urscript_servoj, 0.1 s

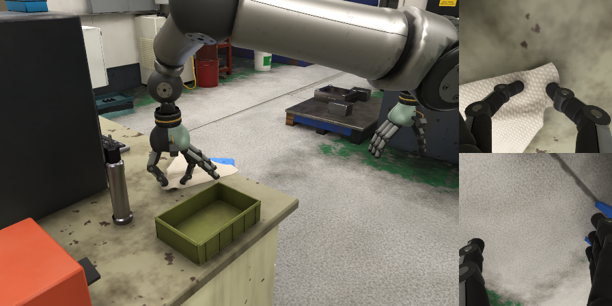R joints 102 7 -111 96 -70 10 88, 484 11 708, 0 0 -100, 0 100 0, 126, tips 0 -75 145, 23 74 147, 0 74 147, -23 74 147. L joints 15 106 -38 91 -67 15 4, 330 667 719, 0 -1 -100, -12 99 -1, 27, tips 0 22 145, 23 -103 129, 0 -22 147, -23 -103 129. Torso joints 530. Camera -415 580 1145, 90 -6 -43, -7 -100 0
servoj([1.7859, 0.1286, -1.9317, 1.6765, -1.2178, 0.1771, 1.5414]) # right
rq_move(0) # right
set_thumb([0.000, -0.075, 0.145]) # right
set_index([0.023, 0.074, 0.147]) # right
set_middle([0.000, 0.074, 0.147]) # right
set_ring([-0.023, 0.074, 0.147]) # right
servoj([0.2554, 1.8466, -0.6572, 1.5861, -1.1756, 0.2682, 0.0622]) # left
rq_move(201) # left
set_thumb([0.000, 0.022, 0.145]) # left
set_index([0.023, -0.103, 0.129]) # left
set_middle([0.000, -0.022, 0.147]) # left
set_ring([-0.023, -0.103, 0.129]) # left
set_torso([0.530])

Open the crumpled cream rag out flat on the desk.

servoj([1.7852, 0.1261, -1.9322, 1.6724, -1.2181, 0.1785, 1.5396]) # right
servoj([0.3087, 1.9001, -0.7883, 1.6119, -1.0979, 0.2993, 0.1141]) # left
rq_move(199) # left
set_thumb([0.000, 0.023, 0.145]) # left
set_index([0.023, -0.102, 0.129]) # left
set_middle([0.000, -0.024, 0.148]) # left
